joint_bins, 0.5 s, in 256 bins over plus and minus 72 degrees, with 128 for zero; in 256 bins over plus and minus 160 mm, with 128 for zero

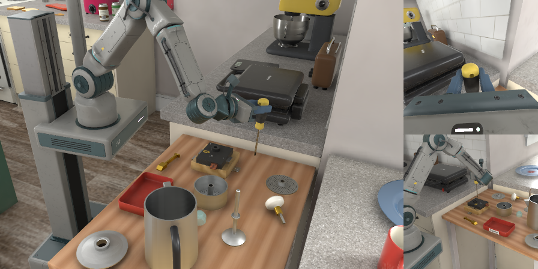R joints 12 36 -15 106 105 77 -139, 669 -44 1035, 69 70 -17, 71 -70 -1, 32. Torso joints 482. Base. Camera 737 -1060 1493, -22 84 -49, 96 26 3

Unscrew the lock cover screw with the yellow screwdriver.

129 132 129 129 130 130 124 0 128 128 128 128
